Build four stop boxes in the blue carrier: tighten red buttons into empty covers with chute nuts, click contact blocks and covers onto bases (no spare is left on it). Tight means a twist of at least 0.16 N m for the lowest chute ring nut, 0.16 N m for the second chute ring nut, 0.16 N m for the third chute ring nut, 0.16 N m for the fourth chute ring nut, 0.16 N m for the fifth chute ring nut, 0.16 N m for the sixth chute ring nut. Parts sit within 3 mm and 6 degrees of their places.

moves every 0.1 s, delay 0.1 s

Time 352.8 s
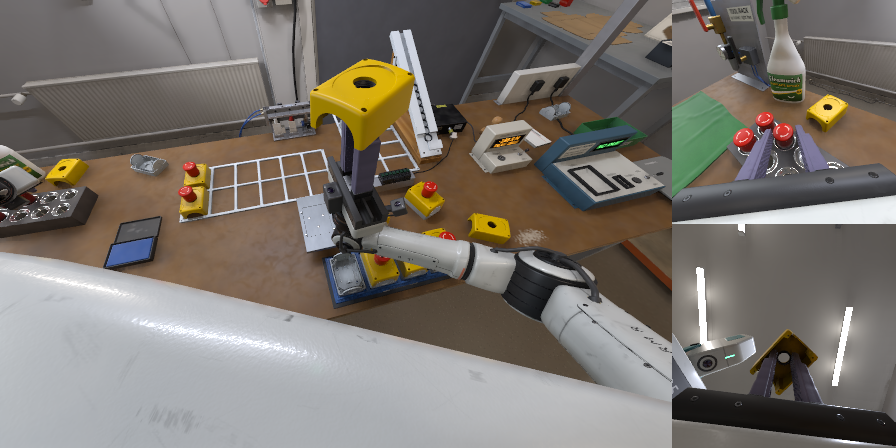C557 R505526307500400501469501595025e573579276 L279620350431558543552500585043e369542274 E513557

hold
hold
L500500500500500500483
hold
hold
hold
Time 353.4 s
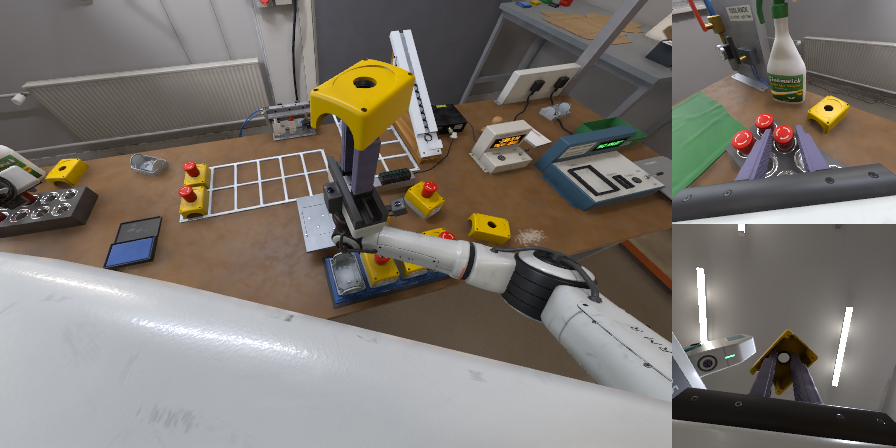C557 R505526307500400501469501595025e573579276 L278620351431558543552500585036e370542275 E513557

hold
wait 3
L500491500
L500481500
L502478499500501500500
L504479500499502500500
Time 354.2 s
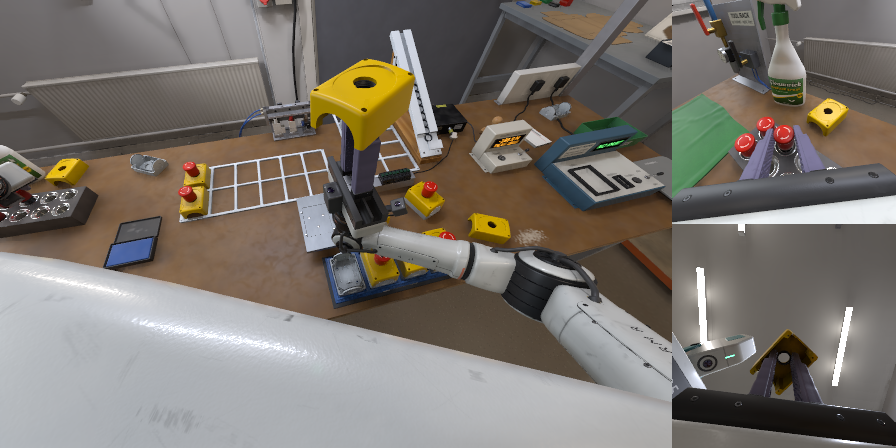C557 R505526307500400501469501595025e573579276 L278614350431558542552500585035e367538271 E513557

L513482502498504499500
L526486504496507498500
L540487506493511497500
L552487507491514496500
L557487507491516495500
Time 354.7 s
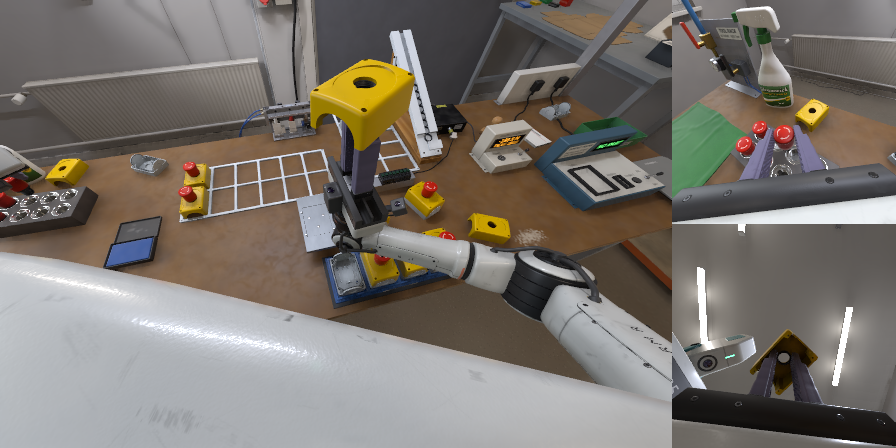C557 R505526307500400501469501595025e573579276 L293605352439564546563505577035e363534256 E513557

L558488505492516495500
L558487504492517495500
L558486503492517495500
L558485501493516495500e500503489
L557485500494516496500
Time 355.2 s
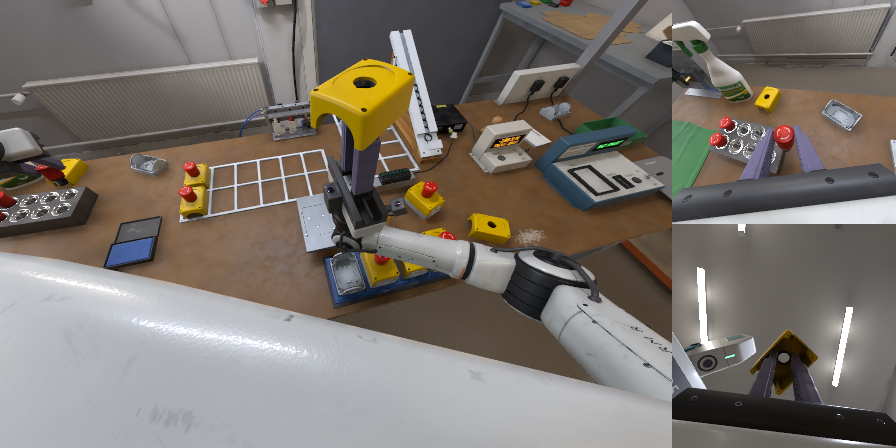C557 R505526307500400501469501595025e573579276 L325597355460576551584509553035e362534246 E513557

L557484499495517496500
L557483498495517496500
L557482496495517496500
L557481495496517496500
L556480495497517496500e501503502
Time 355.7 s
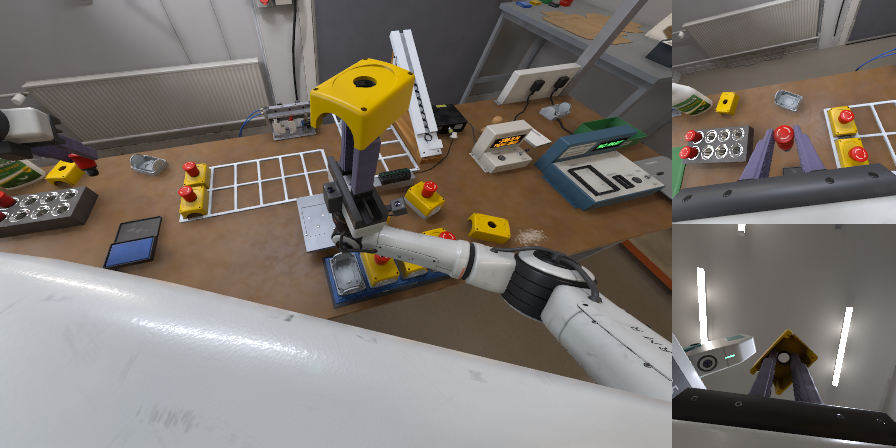C557 R505526307500400501469501595025e573579276 L356587354482582553597507523035e361534243 E513557

L555480494497517495500
L556479493497517495500
L556478491498516496500
L555476490499516496500
L554475489499517496500
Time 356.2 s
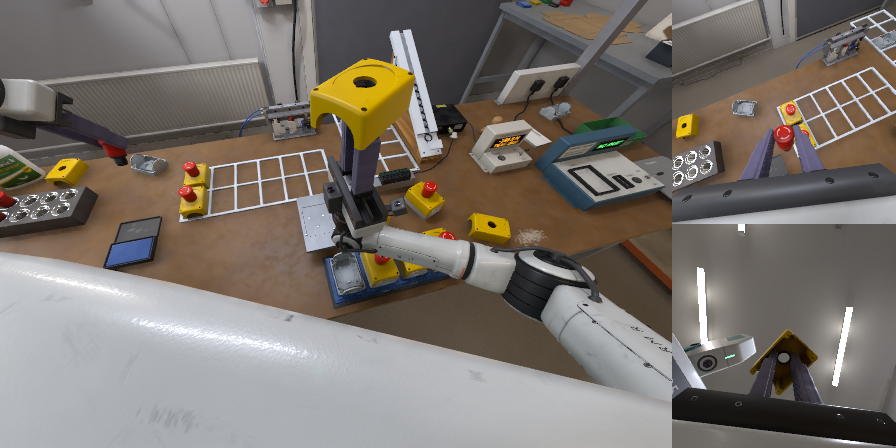C557 R505526307500400501469501595025e573579276 L386574349504585553600501492035e361534244 E513557

L553474489500517496500
L552473488500516496500
L552473487501516495500
L551472486501516495500
L550470485502516496500
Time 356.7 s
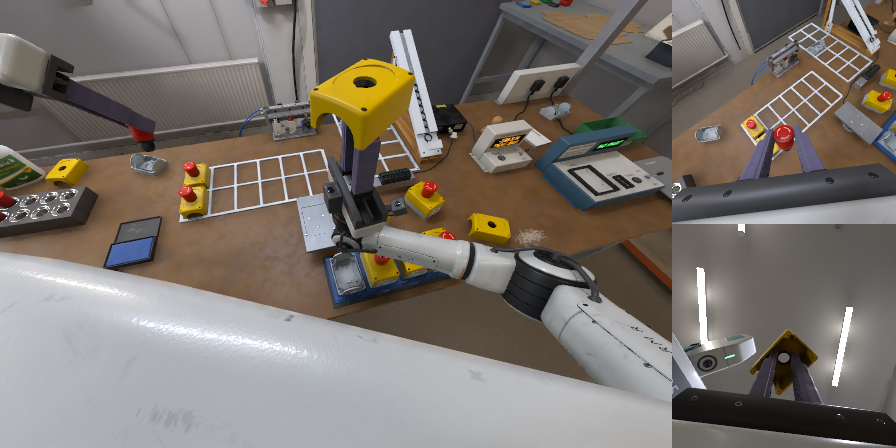C557 R505526307500400501469501595025e573579276 L415559343526583549592494461035e362532251 E513557

L549469485503516496500
L548469484503516495500
L547468483503515495500
L546467482504515495500
L545466481504515495500
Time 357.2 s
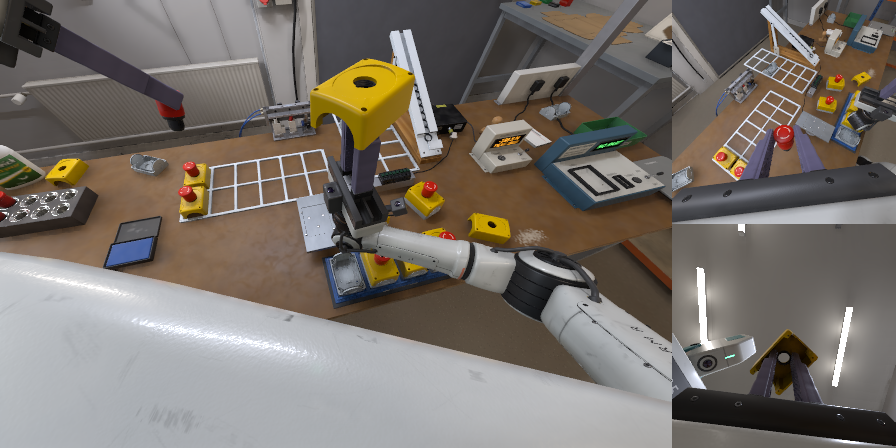C557 R505526307500400501469501595025e573579276 L442541334546578544576491436035e365529263 E513557

L544465480505515495500e509487520
L543464480506515494500e508485517
L542463480506514494500
L541463479506514494500
L541463478506514494500
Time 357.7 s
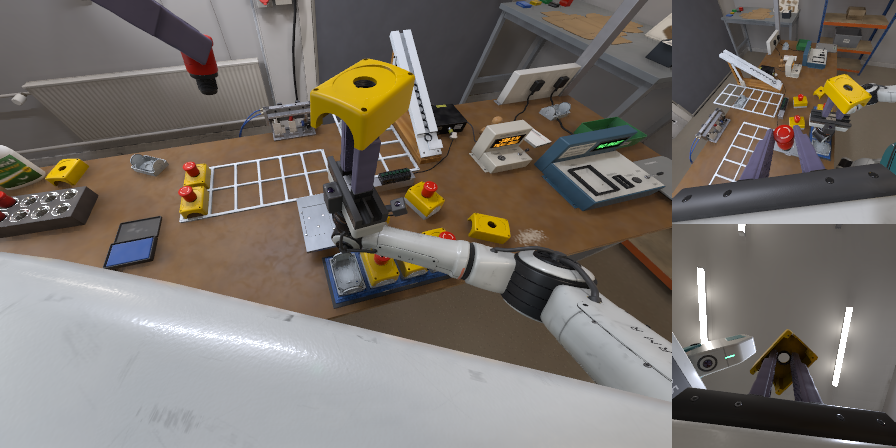C557 R505526307500400501469501595025e573579276 L466521323564568536554493416035e370521275 E513557

L540464478507513494500
L543472479506511495500
L547482480504509496500
L548496484503505497500e519482519
L545507488502502498500e519484516
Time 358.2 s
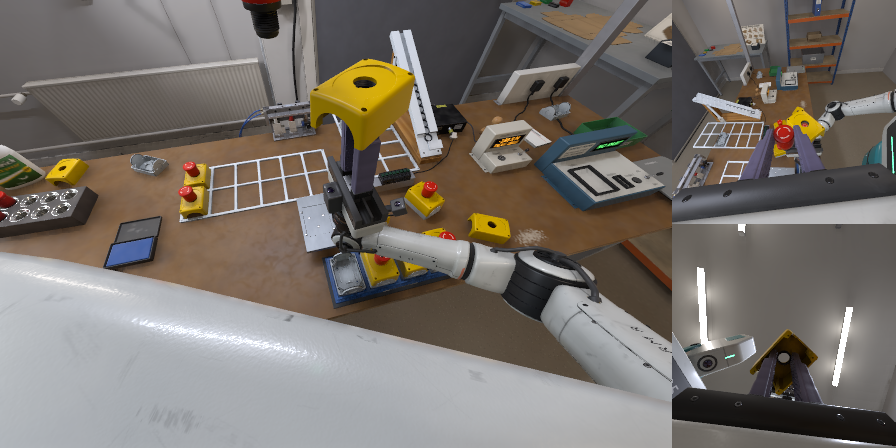C557 R505526307500400501469501595025e573579276 L491507311575559528536499407035e381510287 E513557

L538510491e517488515
L530510494
L516506497500500499500
L504503499
L499500500
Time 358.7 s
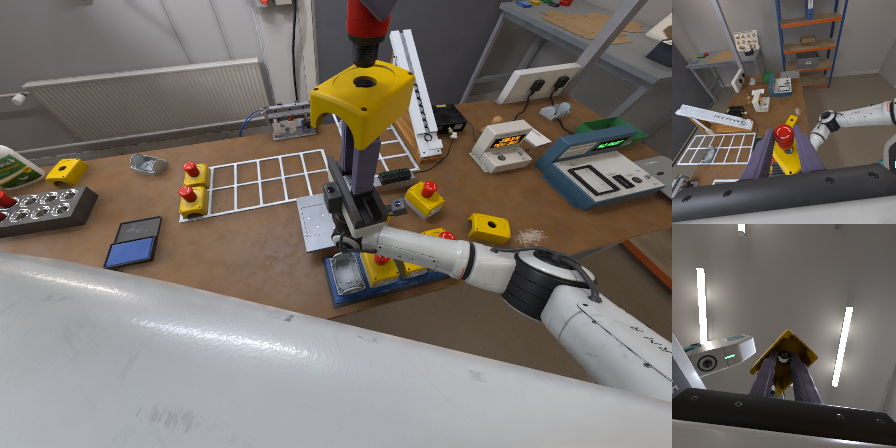C557 R505526307500400501469501595025e573579276 L506511307577558528534499406035e387506293 E513557

hold
hold
hold
L500506500
L500511499499500501500
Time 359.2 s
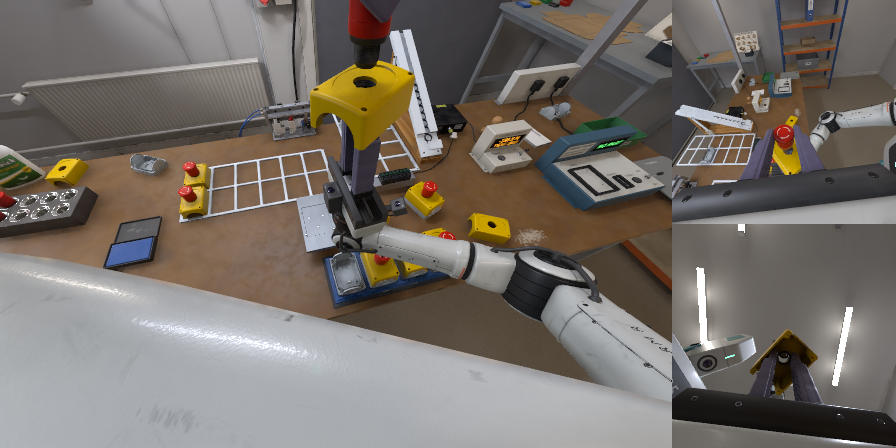C557 R505526307500400501469501595025e573579276 L506512307577558528535499406035e387506293 E513557

L500511499
L500509500
L500508500
L500507500
hold
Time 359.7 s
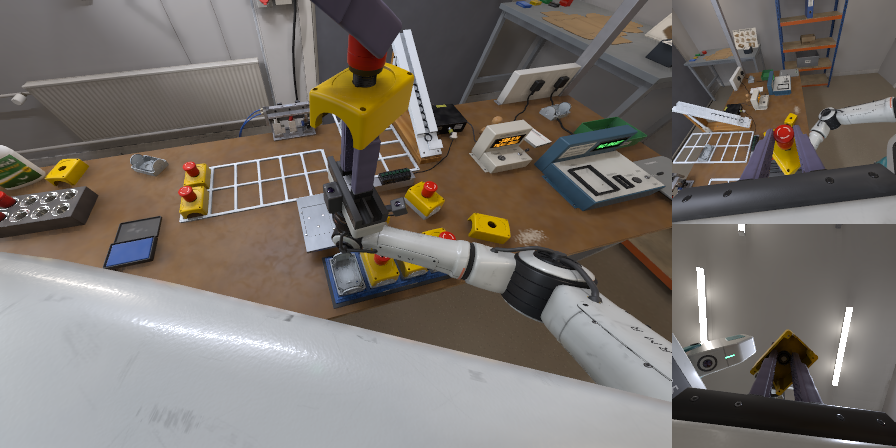C557 R505526307499400501469501595025e573579276 L506517307576559527534499406035e386508293 E513557

L500501500
hold
hold
L500500500500500500510
hold
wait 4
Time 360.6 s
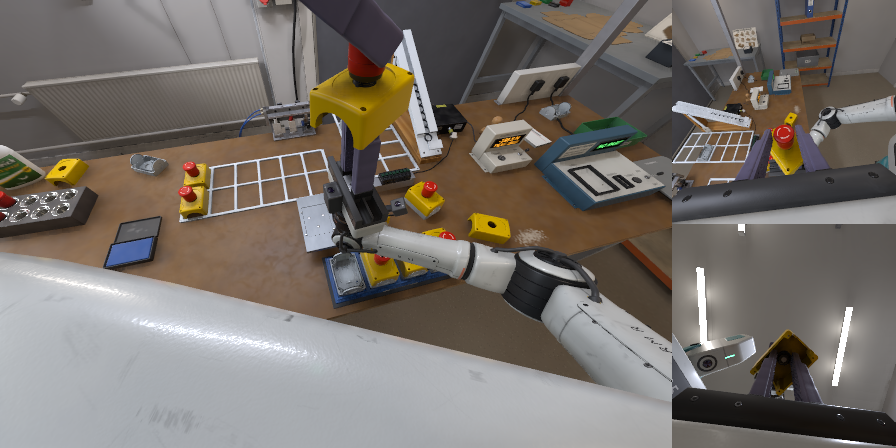C557 R505526307500400501469501595025e573579276 L507518307576559527534499406045e386508293 E513557

L500502501498500505500
L500505500495500514500
L501506500493501521500
L501507500492501524500
L499507499491500524500e544468509
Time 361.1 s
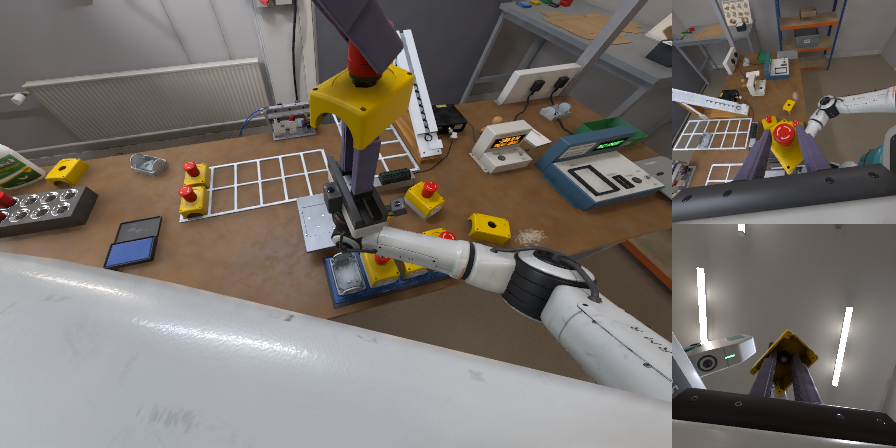C557 R505526307500400501469501595025e573579276 L506520307561577521534499406045e400498299 E513557

L498506499491500525500
L498504499492500525500
L499504499492500525500
L498504500493500523500
L498503500493500521500e543487497
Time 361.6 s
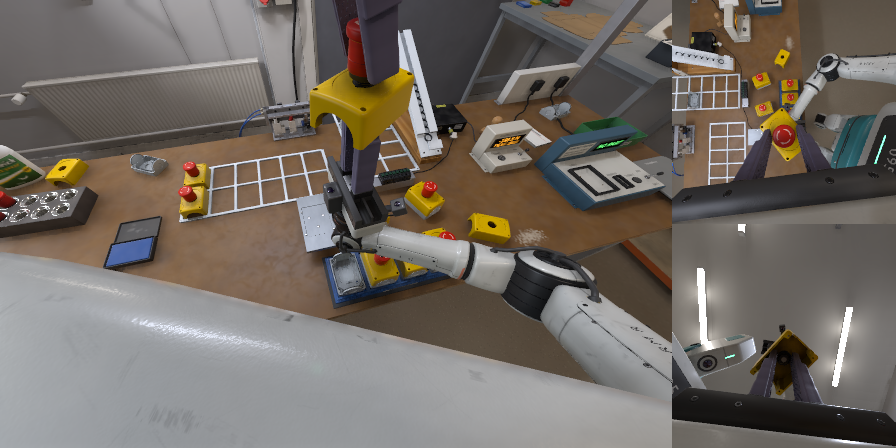C557 R505526307500400501469501595025e573579276 L506522307518598505534498406045e427485302 E513557

L499502499495500515480
Le513494496
hold
hold
hold
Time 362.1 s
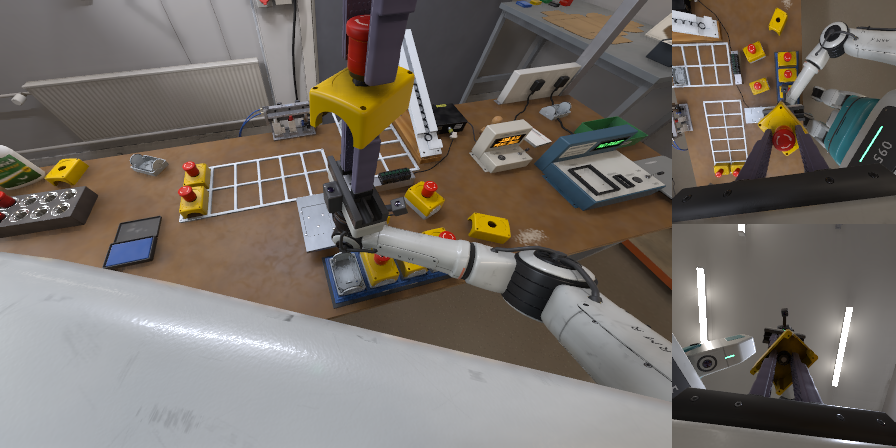C557 R505526307499400501469501595025e573579276 L505523307500600499534499406035e435482300 E513557

hold
hold
hold
R500500500499478500500e501493505 L500500501500513500500e499495497
R500500500499455501500e501493504 L500500501500527500500
